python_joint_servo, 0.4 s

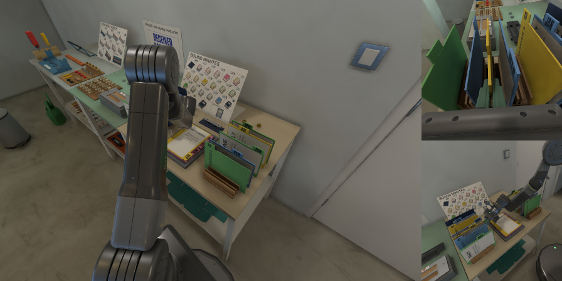R joints 50 56 83 -88 -47 -129, 620 -418 902, 86 11 -51, 11 -99 -3, 3. Torso joints 419. Base. Head -44 45. Camera -110 -59 1462, 50 -49 -71, -70 -72 0
arm.servo_j([0.871, 0.979, 1.457, -1.531, -0.813, -2.259])
arm.gripper.move(0.003)
torso.move(0.419)
base.move(0.000, 0.000, 0.000)
head.move(-0.773, 0.787)

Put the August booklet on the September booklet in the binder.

arm.servo_j([0.897, 0.840, 1.409, -1.716, -0.844, -2.010])
arm.gripper.move(0.000)
